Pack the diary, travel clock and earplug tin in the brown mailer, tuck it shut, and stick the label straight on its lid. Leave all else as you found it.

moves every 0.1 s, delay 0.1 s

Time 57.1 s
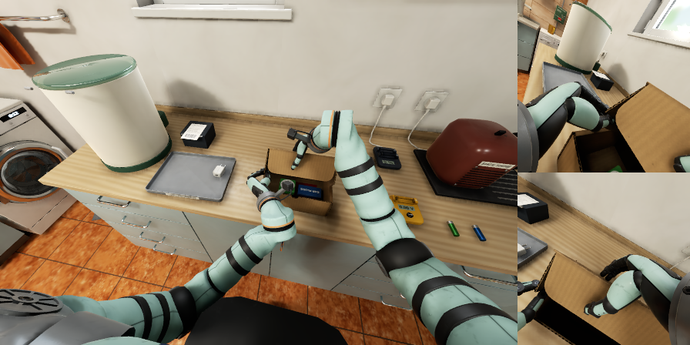C548 R526600356464593495522513597056t512504605i518571605m503574605e568596281 L502610353534525591594500465000t513469604i518459605m504458605e454625264 E513543

hold
hold
R500498499500500500500 Lt507478490m500502499
hold
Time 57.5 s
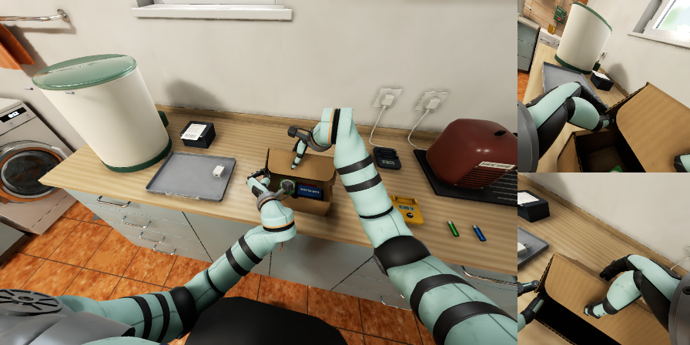C548 R526600357463593494522515597055t512504605i518568605m504573605e568596281 L502610353534525591594500465000t513469604i518459605m504458605e454625264 E513543

R499499499
hold
R500498499
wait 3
Lt505482492i498516492
Rt500503500i500499500m500498500 L499498500t502492498i499507498m500501500
Rt500499500i500501500m500501500 Lt500501500i500499500m500499500
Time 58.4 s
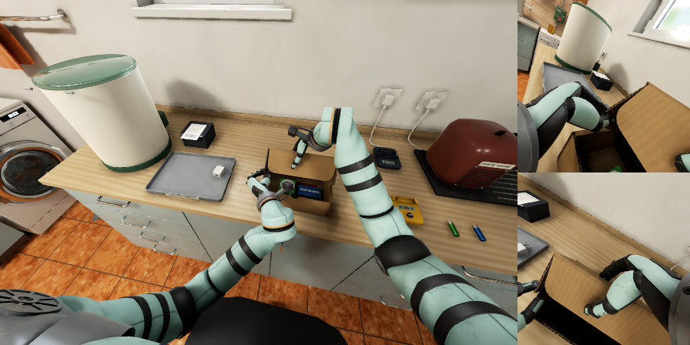C548 R526600357463593494522515597054t512504605i518568605m504573606e568596281 L502610353534525591594500465000t513469604i518458605m504457605e454625264 E513543

L499499498t500501500
Lt500501500i500498501m500498500
R499500499 L500499498t500501500m500497500
R499501499 L500499498t500504500i500496500m500495500
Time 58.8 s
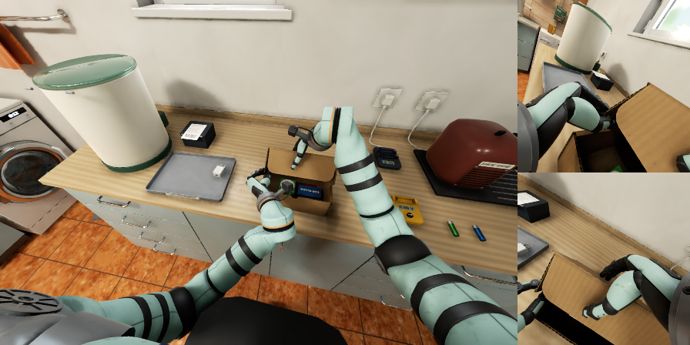C548 R526600357463593494522515596059t512500604i518569605m503574606e568596282 L502610353534524591594500465003t513471605i518456606m504455605e454625263 E513543

R500502498501501499500t500503500 L498500496t500510500i500486501m500489500
R499502497502501499500t500504500 L494503487500501500500t500512500i500484500m500487500
R499503496503500499500t499505501 L487506481500503500500t500507500i500488499
R498505493507500498500t499506501 L475504489500509500500t500502500m500494500
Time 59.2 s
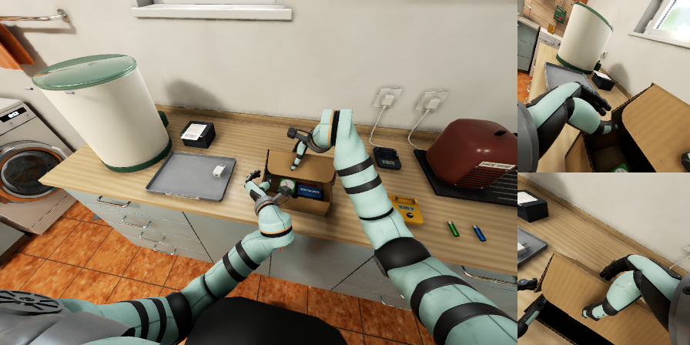C548 R526601356464593496522512597059t513500604i518570605m504575606e568597280 L499612348536525590593500463027t513482605i518442606m504443605e450626259 E513543

R498507491511500497500i500499500e503518484 L464499503500515501500
R497510490513500497500t500505501i500498500e508520481 L463493513501516506500e444496506
R497512489515500497500t500508501i500495500m500497500e510520478 L467490518502514511500e456493506
R497513489516500497500e511520476 L471489521503512513500e462490510
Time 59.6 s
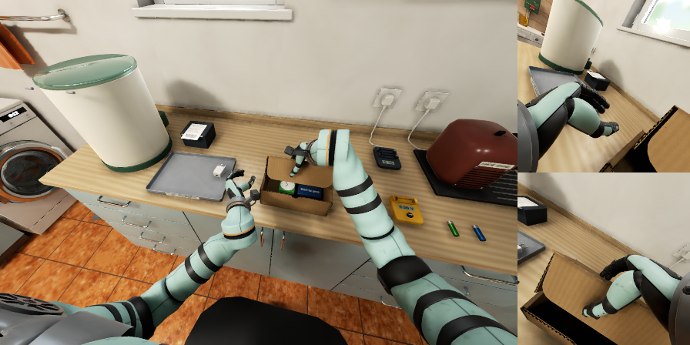C548 R526605353468594515523493597058t512502605i518569605m504574606e572605272 L485611352553528580582508444028t513481605i518440605m504440605e428625260 E513543

R498514489516499496500t501507500e510518476 L473488522503511514500
R498514490515499496500e510517476 L474490521502511515500
R497514491515500497500t500505500e509515477 L474493521502511514500
R497512492512500498500e506512480 L475498521501511514500
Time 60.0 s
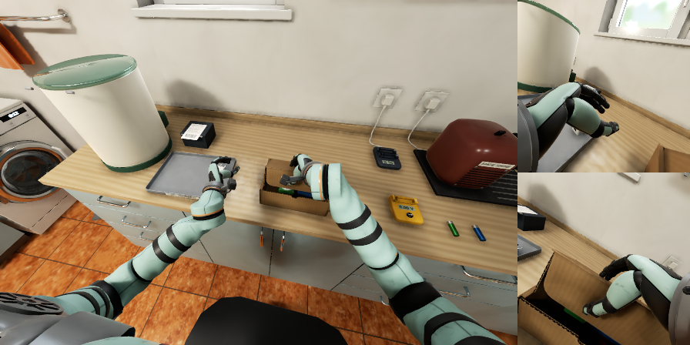C548 R525610349474589536522469593055t513503605i518568605m504574606e576612262 L474608362559537572568527431028t513481605i518440605m504440605e409616269 E513543

R498508493507499499500e501510484 L477501520500511515500
R498505489502499502500t500504500e500508487 L477503519499511515500
R497503485497499505500m500496499 L477503519499510515500
R498502487491500504500 L478503519500510515500
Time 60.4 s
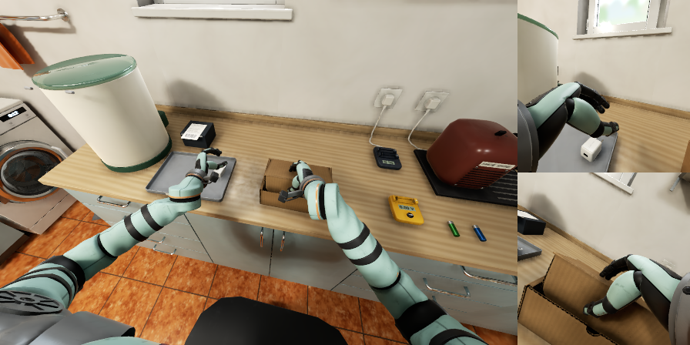C548 R524613346472587541521464591056t513504605i518569606m504576606e577615257 L465610369560549563550538422028t513481605i518440605m504440605e396605275 E513543

R498502492486501501500t500505500i500496499 L478503519500511515500
R499504495483501500500t500499500i500508500m499499500 L477503520500510515500
R499504496484500502500i500509500m499498500 L476503521500509515500
R500505496487500503500i500507500 L475504522502508516500
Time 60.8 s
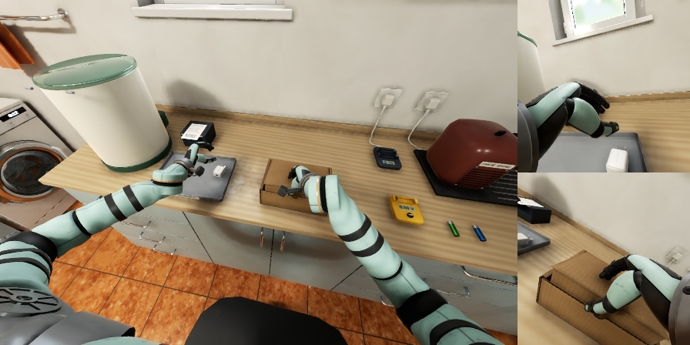C548 R523615342470593520523487596055t513507605i518572605m504576605e578611263 L453612380555564553525548416028t513481605i518440605m504440605e386587282 E513543

R501506496489500503500 L474504522504507517500
R501506497492500502500m500496501 L473505523506505516500
R501504498495500501500 L473505523509503515500
R500503499 L473505523511500515500
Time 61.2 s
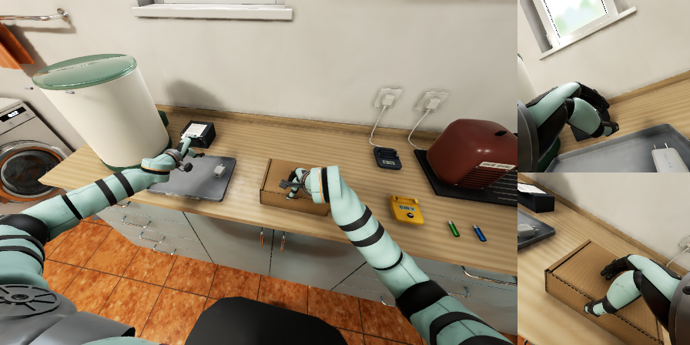C548 R523618341467594509523498597056t513506605i518574605m503575605e578610265 L443615389545571554507558419028t513481605i518440605m504440605e385582286 E513543

R501500499m500497500 L474506522512498514500
R505488499 L476505521514497512500
R513476499e508491508 L478504521515496510500
R529474499m500501500e509496501 L478505520515495510500
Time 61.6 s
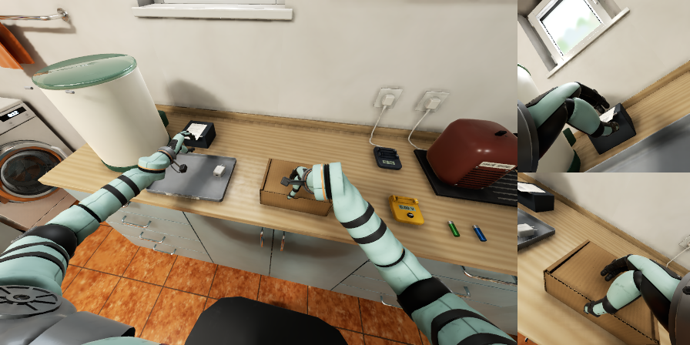C548 R526613341467594508523500597055t513505605i518574605m504572606e580608266 L430618401529565570495574433028t513481605i518440605m504440605e397598285 E513543

R542478498e507503493 L478507517514494510500e565545504
R537485497e503504492 L483507511510495507500e555527508
R525491498e501503495 L491506505507496504500e535511509
R512494499e500501499 L496501502e518503506
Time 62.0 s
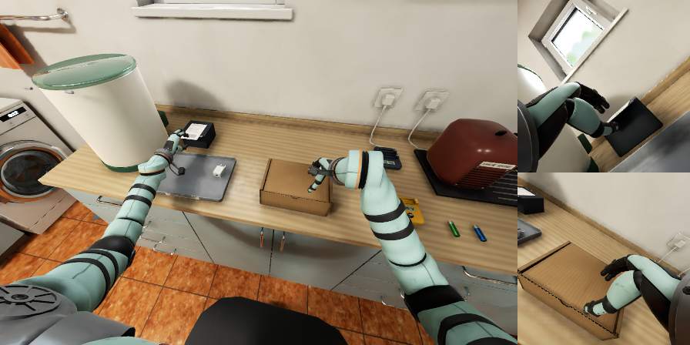C548 R539607341467594508523500597055t513505605i518574605m504573606e582609264 L422621407519557580489582444028t513481605i518440605m504440605e414609287 E513543

hold
hold
hold
hold
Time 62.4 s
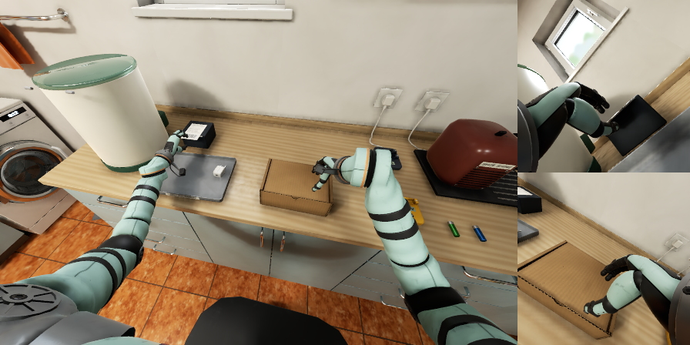C548 R541606341467594508523500597055t513505605i518574605m504573606e582609263 L421621408517555582490584446028t513481605i518440605m504440605e418610288 E513543

hold
R502499498 L501497498
R502499498 L501496498
hold
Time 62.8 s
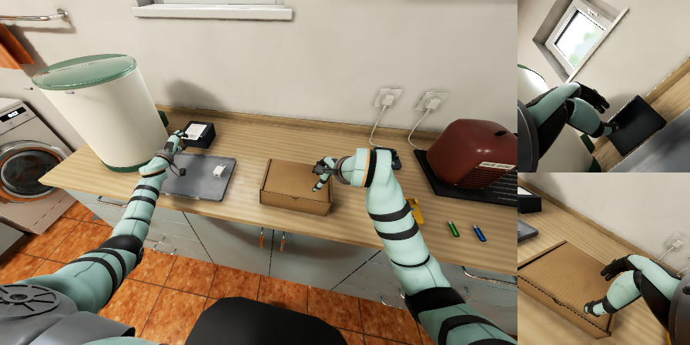C548 R541607341467594508523500597055t513505605i518574605m504573606e582609263 L421621408517555582490584446028t513481605i518440605m504440605e418610288 E513543

hold
hold
L503499507t500494500i500504500m500505500
L505501516501501501500
L505502518t500494500i500504500m500505500
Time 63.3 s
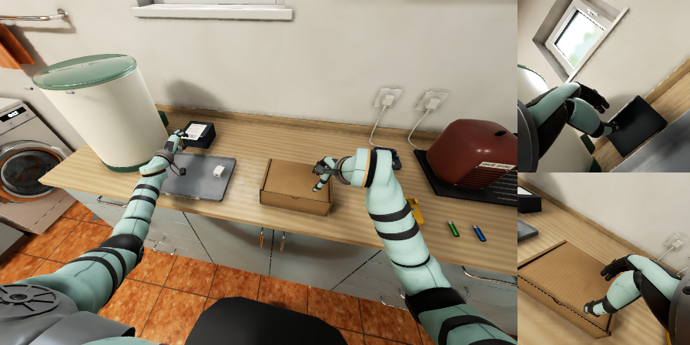C548 R541607341467594508523500597055t513505605i518574605m504573606e582609263 L422621411517555582490584446024t513479605i518442605m504442605e421608293 E513543

L505501516t500495500i500504500m500505500
L503500508t500495500i500504500m500505500
Lt500495500i500504500m500505500
Lt500495500i500505500m500505500
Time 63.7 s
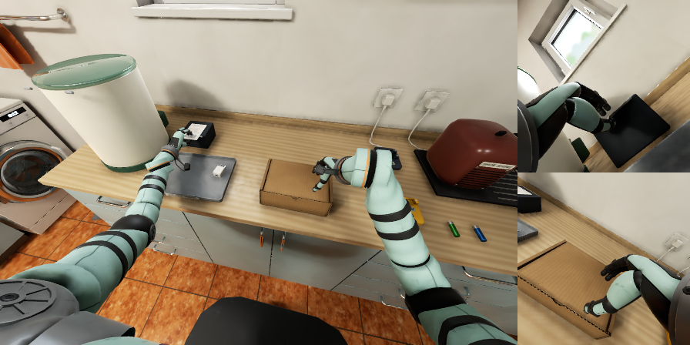C548 R541607341467594508523500597055t513505605i518574605m504573606e582609263 L423623416517554582489584447013t513473605i518446605m504448605e424604298 E513543

Lt500495500i500505500m500505500
L501498499t500495500i500505500m500505500
Lt500495500i500505500m500506500
Lt500499499i500505500m500501499
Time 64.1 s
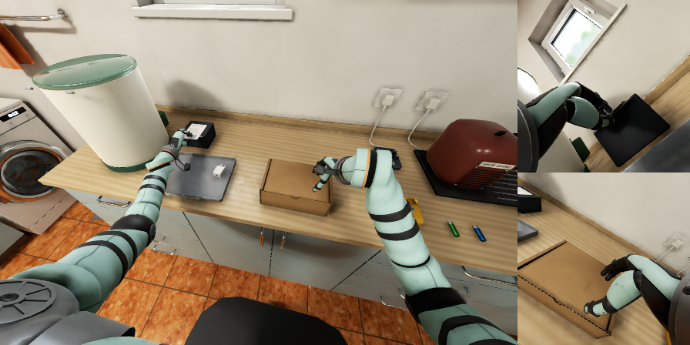C548 R541607341467594508523500597055t513505605i518574605m504573606e582609263 L423623416517554582489584447002t513468605i518453605m504453606e424604298 E513543

R501498500 Lt500497499i500505500m500502499
R504498503504503499500 Lt501490497i500504498m500504498
R508498507509505497500 Lt501484494i499507496m500506497
R510498510513506496500 Lt502480492i499509495m500507497
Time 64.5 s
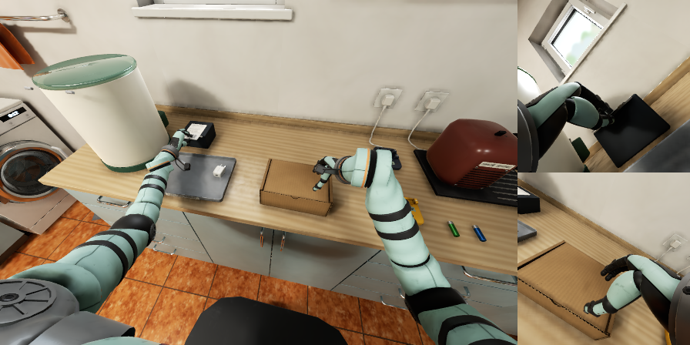C548 R542606342469594513526495596056t513505605i518574605m504573606e582610262 L423622416517554582489584447000t513467605i518455606m504454606e424604298 E513543

R511498512516507495500 L500498499t502483493i499510495m500508496
R512496512517507495500 L499492497t502486494i499511495
R511495512518506496500e500508487 L499483494m501509496
R510493510519504496500 L498471491
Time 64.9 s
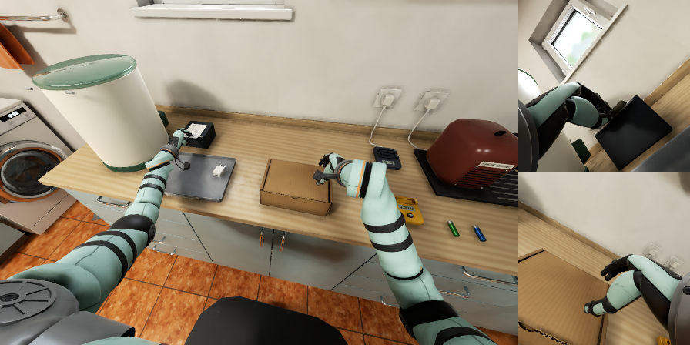C548 R547605348477590537534472590056t513505605i518574605m504573606e579615256 L423620416517554582489584447000t513464604i518455605m503455605e422605296 E513543

R509491508519501496500 L498463488m501506497
R508491507519499496500e505505487 L499459487
R507493508519497496500e512502488 L502457487501501500500
R507494508518495497500e518499489 L512461484501502500500
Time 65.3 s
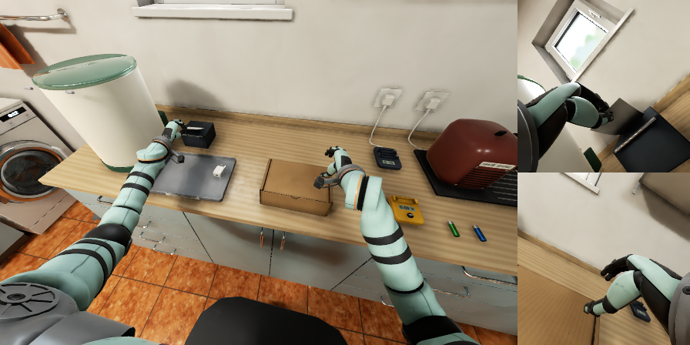C548 R551602354483577561532446578056t513505605i518574605m504573606e582617251 L422605412516554582489584447000t513464604i517455605m504456605e404600291 E513543

R507495507517492497500e520497490 L521470480
R507497505515489497500e525492492 L529483477
R509499505514487497500e532486495 L536492477
R513501505511485497500e538479498 L538496478499501500500
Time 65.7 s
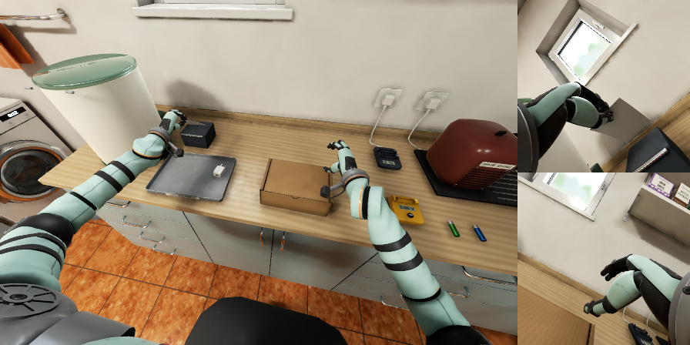C548 R554600358478562575519427566056t513505605i518574605m504573606e594614247 L432595403517554583488584448000t513464604i517455605m504456605e390586289 E513543

R516502504508483497500e540473501 L539498479
R523502504505482497500e544462504 L539498479
R530500505502482497500 L538499479
R538494505499481497500 L538499479e509508505
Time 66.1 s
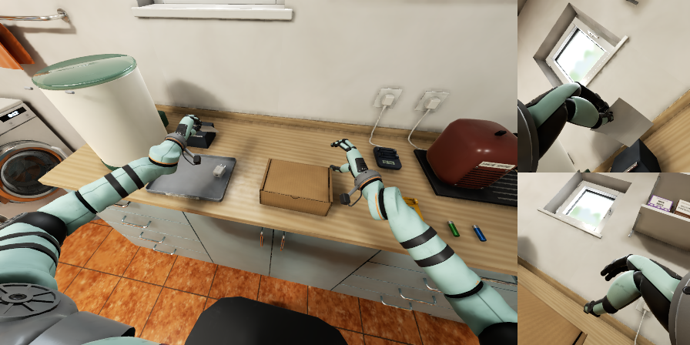C548 R561601360462555574499420560056t513505605i518574605m504573606e611599248 L448595394517555582488584447000t513464604i517455605m504456605e391587289 E513543

R543488504496481497500 L538498479e511509506
R543482503493483496500 L538498479e514512505
R538477503490485494500e515456515 L538499479500501500500e517514505
R526478502489486492500e508462517 L537499478e518516505
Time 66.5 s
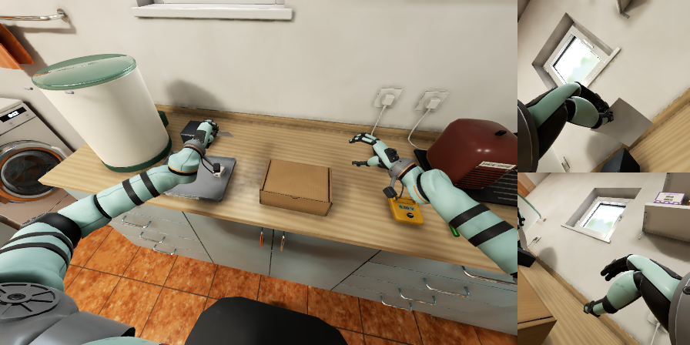C548 R576597362448561560481423562056t513505605i518574605m504573606e620583251 L463595386518555582488584447000t513464604i517455605m504456605e394590291 E513543

R513483501488488491500e502469518 L537499479e521516505
R501490500487490490500e498476518 L537499479e523516505
R493498499487492488500e495482518 L537499479e525516504
R487505498488493487500e493486518 L537500479500501500500e527517504
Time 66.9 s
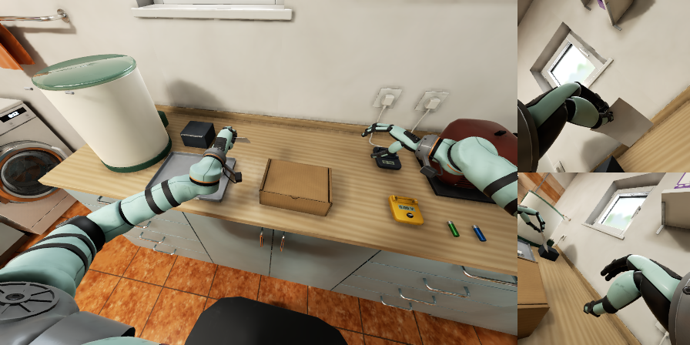C548 R583592362449579535458442569056t513505605i518574605m504573606e621568260 L482596376518555582487584447000t513464604i517455605m504456605e406599293 E513543

R484508498489493486500 L537499479e528516503
R482512497490494485500 L537499479e530515502
R481514496491494485500 L537499478e532514502
R481516495492494484500 L537499478e532513501
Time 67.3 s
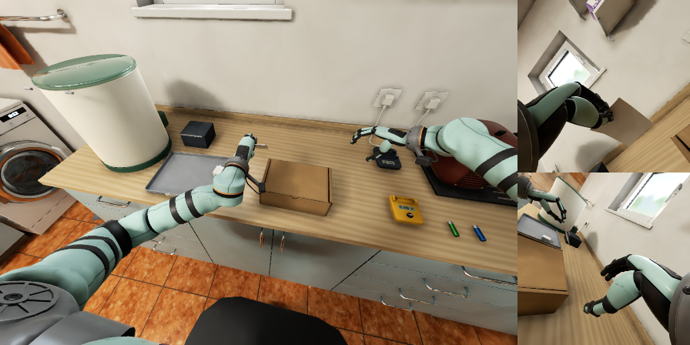C548 R577597361463591519443461572056t513505605i518574605m504573606e619562265 L496596368519555582487584447000t513464604i517455605m504456605e416605294 E513543

R480517494492494483500 L537499479
R481517494494495483500 L537499479
R482517494495495484500 L536499479500501499500
R487513495497496488500 L536499478e533506498
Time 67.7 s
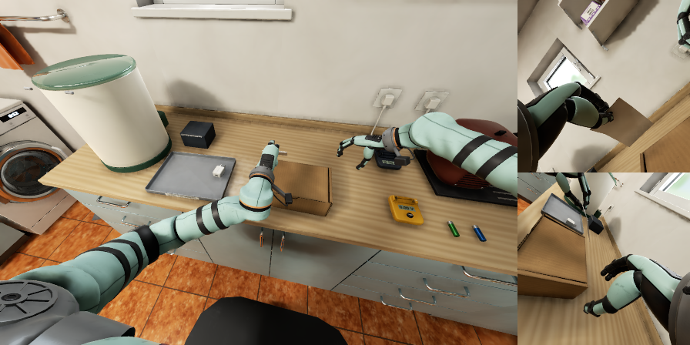C548 R569606358488599505429488569056t513505605i518574605m504573606e613556273 L515596358519555582487584447000t513464604i517455605m504456605e435612292 E513543

R491507496498497492500 L535499480500501500500e532503499
R496503497 L528498484e526502498
L518499488t501487495m500506497
R499498499 L508499494
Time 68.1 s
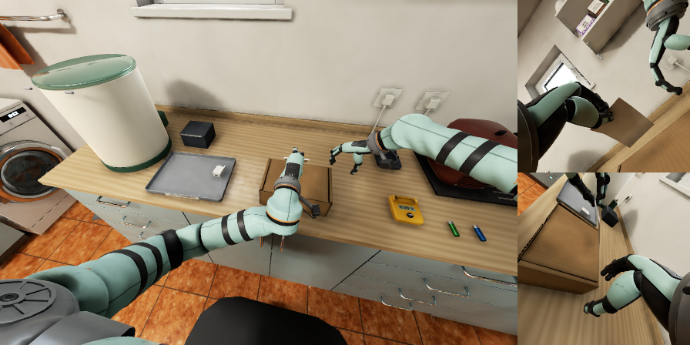C548 R566610357498600502426497567056t513505605i518574605m504573606e612555275 L528596351519555581487584447000t513464604i517455605m504456605e445613292 E513543

R498498499500500499500
hold
hold
hold
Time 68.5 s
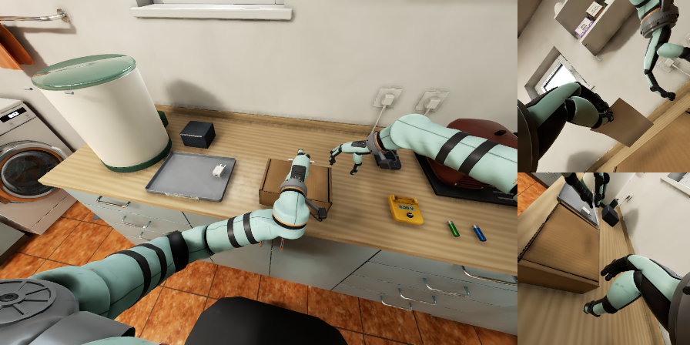C548 R566610357498600501426498567056t513505605i518574605m504573606e612555275 L530596350520555581487584447000t513464604i517455605m504456605e447613291 E513543

hold
R498498499 L499499499
R497498499 L497499499
hold
hold
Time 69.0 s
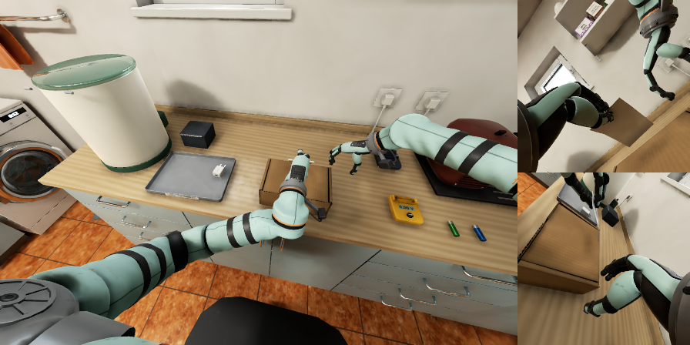C548 R566610357498600501426498567056t513505605i518574605m504573606e611555275 L530596350520555581487584447000t513464604i517455605m504456605e446613291 E513543

L499499499
hold
R496499499 L500502499501500501500
R490499500 L500509499501501502500
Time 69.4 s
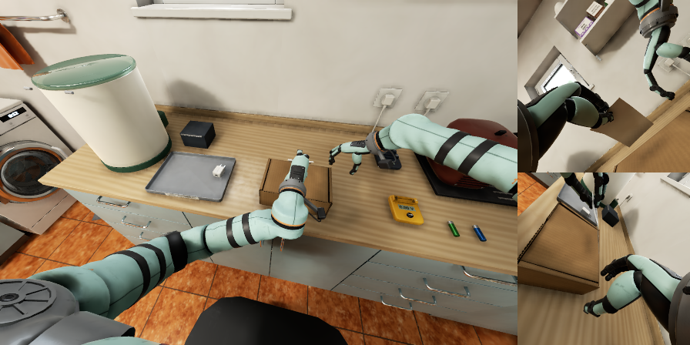C548 R566610357498600501426498567056t513505605i518574605m504573606e611555275 L529597350520555581487584447000t513464604i517455605m504456605e446613291 E513543

R485499501 L500515498501502503500
R484500500 L499516496
R483501500 L497516493
R478501501500500501500 L497515490e496504494
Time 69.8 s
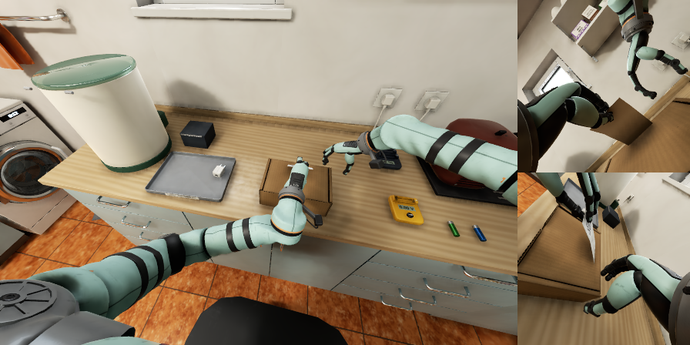C548 R560611357498600501426498567056t513505605i518574605m504573606e610555277 L530603349519554582483584449000t513464604i517455605m504456605e445614290 E513543

R475501501 L497516489e496504494
R475501501501499500500 L497516490e496504493
R471503502 L497516491e497504493
R461505504 L497514492
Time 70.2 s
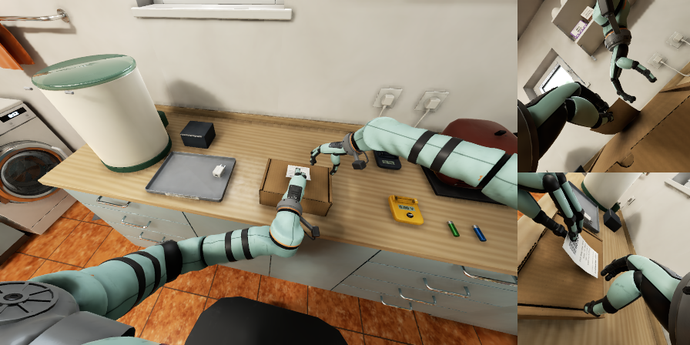C548 R549612359498600502425497566056t513505605i518574605m504573606e605555281 L529611345519554582483584449000t513464604i517455605m504456605e443616287 E513543

R457507505 L498510495
R464509504e476503514 L498505497
R476511501
R488510500
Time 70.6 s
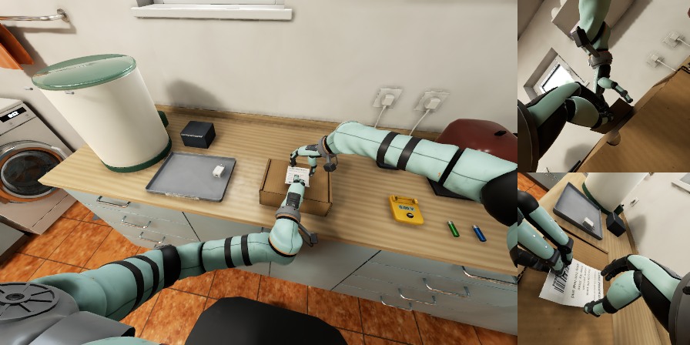C548 R534616361498600502425497566056t513505605i518574605m504573606e596556287 L528615343519554582483584449000t513464604i517455605m504456605e442617284 E513543

R497508499
hold
Rt500501500
hold
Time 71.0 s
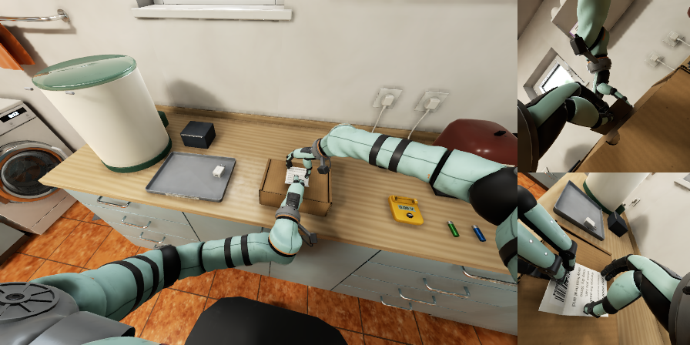C548 R532618361498600501425498566056t512505605i518574605m504573606e593558289 L528616343519554582483584448000t513464604i517456605m504456605e442617285 E513543

hold
R501505499 L500497499t500492497i500506497m500504498
R501507499 L500497500t500499500i500501500m500501500
L500497499t500501500i500499500m500499500
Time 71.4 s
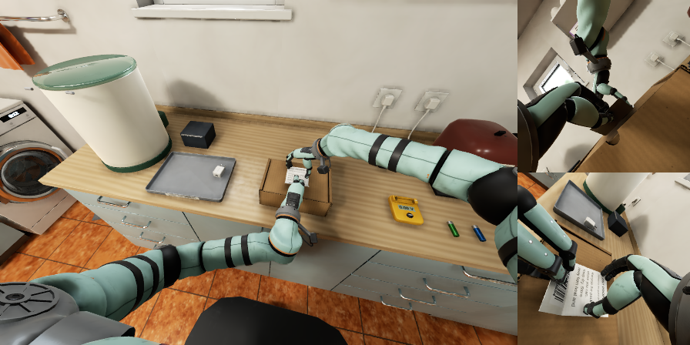C548 R532619362498600501425498566057t513504604i518574605m504573605e593558289 L529616343519554582483584448000t513465604i518456604m503456605e442617285 E513543

Rt500502500 L500497498t500501500i500498500m500498500
R501506498m500501500 L500497497t500500499i500497500m500497500
Rt500503500 L499498497t500500499i500496500m500496500
L499498497t500504499i500493501m500493500
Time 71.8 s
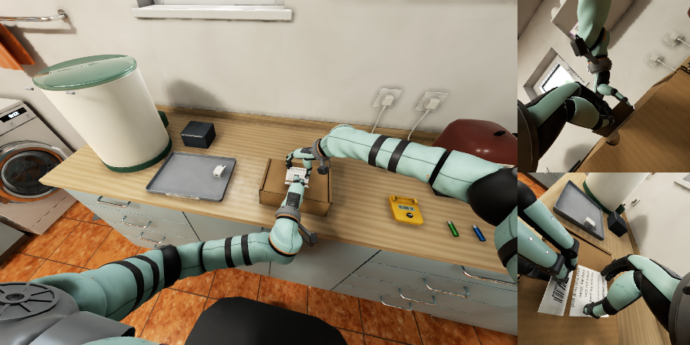C548 R532619362498600502425497566057t513504604i518574605m504573605e593558289 L528616343519554582483584448004t513470605i518453605m504453605e442618285 E513543

L499497496t500505499i500495501
Rm500501501 L499497495t499505498
Rt500503500 L499497494
Rm499501501 L498497492
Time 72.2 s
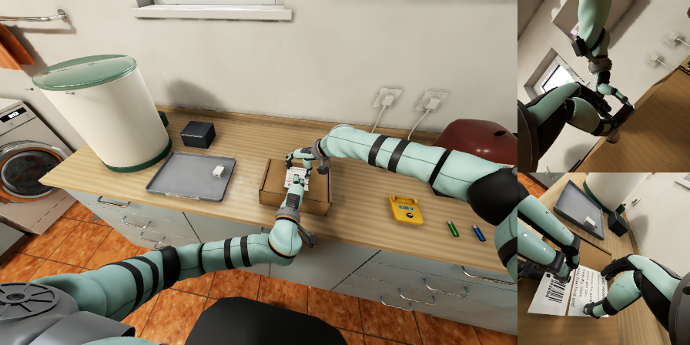C548 R532619361498600502425498566057t513504604i518574605m504573605e592558289 L528616342519554582483584449016t513476604i518448605m503448605e442618284 E513543

L498496490t499498499
Rt499504500 L498497490
Rt498505501m499502501 L498497489t499497500
L497497488t499497500
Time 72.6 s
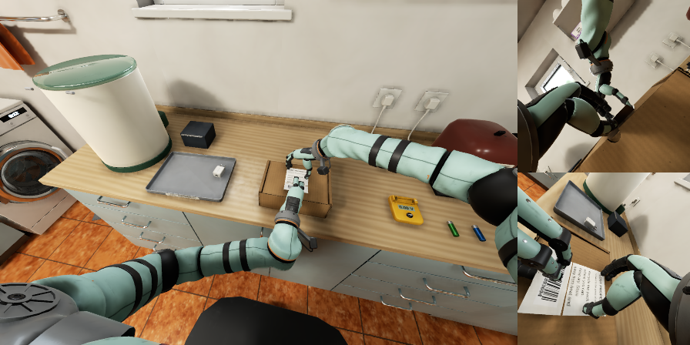C548 R532619361498600502425497566057t514504604i518574605m503573605e593558289 L527616339519554582483584449016t513477604i518448605m503448605e441619282 E513543

Rm500502501 L497497487t499496500
Rt497505501 L497498488t500498500
R501506500500500501500m500501501 L497499489e498502497
L497499489
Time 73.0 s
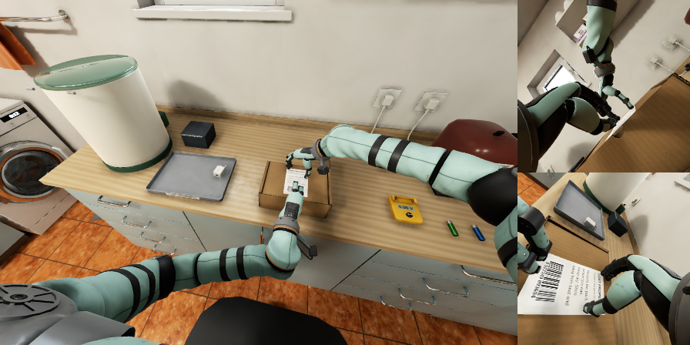C547 R532619362498600502425498566056t513505605i518574605m503575605e593558290 L526615335519554582483584449013t512473604i518448605m503448605e440620280 E513543

Rm501500501 L497499489
hold
L500500498
Rt497505499
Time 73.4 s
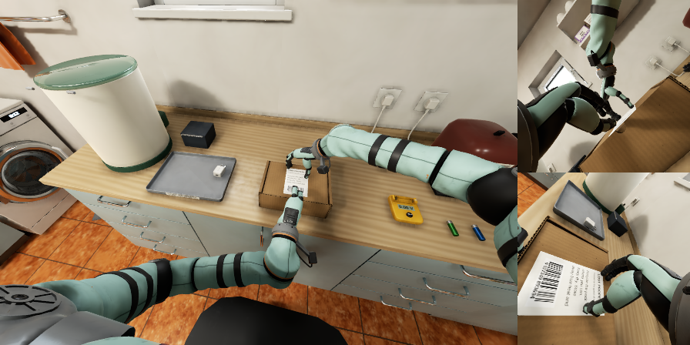C547 R532619362498600502425497567057t514505605i518574605m503574606e593558290 L526615331519554582483584449013t512474604i518448605m503448605e439621279 E513543

L500499500
Rm501501500
Rt496505500
L500499501
hold
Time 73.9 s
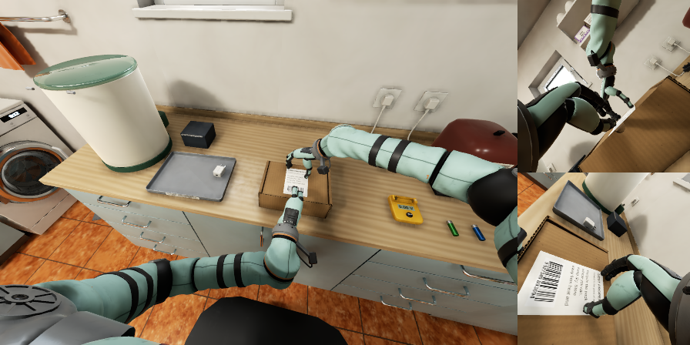C547 R532619362498600502426497567057t514505604i518574605m504574605e593558290 L526615331519554582483584449013t512474604i518448605m503448605e439621278 E513543

hold
hold
R501499498t495503500i500502500m500503500 L489495506498501501500t500506500i500494500m500494500
R500493495 L477490513496502501500t500512500i500488500m500489500
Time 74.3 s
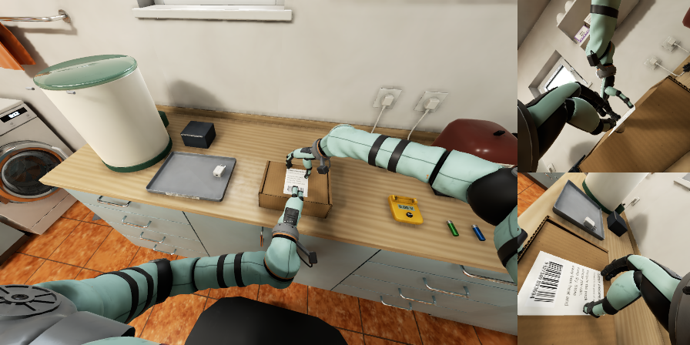C547 R532619362498600501426498567056t513505604i518574605m504574605e592558290 L525615331519554582483584448013t512474604i518448605m503447605e439621278 E513543

R495490482t497500500 L467486519494503502500t500516500i500484500m500484500e466488514
R491491468t502497500m500499500 L462484521493504502500t500518500i500482500m500482500e460482517
R491498462t503496500m500499500 L463484521493505502500t500515500i500486500m500486500e460479517
R492505465t503497500 L467486522493505503500e463476517
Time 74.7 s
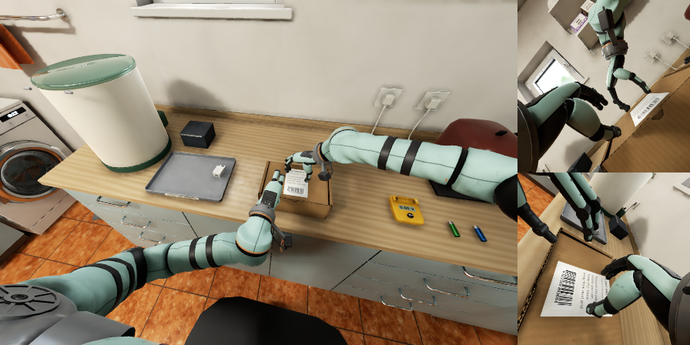C548 R529616350498600502425497566058t511505604i518575605m504576605e599553285 L509609340523564573476577441054t512494604i518427606m503427605e420614284 E513543

R496509479t502498500 L470488524492505503500
R499509493 L472489526491505503500
R500506499 L473490526491506503500
R500503499 L473490525491506503500e469461517
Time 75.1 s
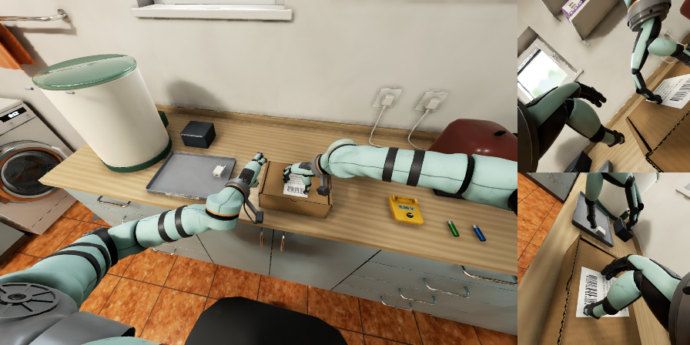C548 R528619345498600502425497566060t512503604i518575605m504575605e600553285 L496605352526574562467567434062t512498604i518424606m503424605e406601292 E513543

R500497498 L473490524491505503500e471458515
R501490499 L474490525491505504500e474456512
R504480499 L474490524491506504500e477455509
R509474498500501501500 L474490522492506503500e481457507
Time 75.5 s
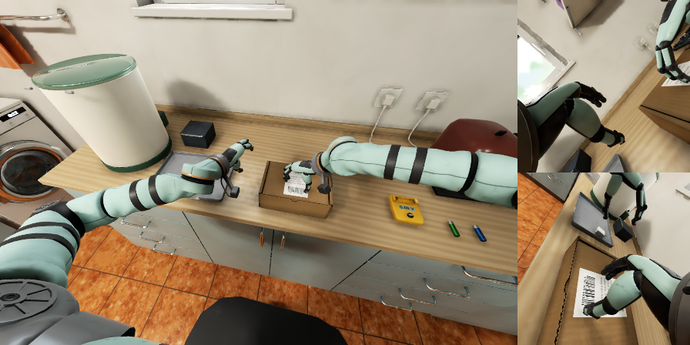C548 R529615345498600502425497566060t513503604i518575605m504576605e602551284 L485602362526583549458556428062t512498604i518424606m503424605e394582296 E513543

R523476498498503503500 L479491517494504502500e487466505
R538482499496505505500 L486493512495502501500
R547488500495506506500 L494495506
R549491500495506506500
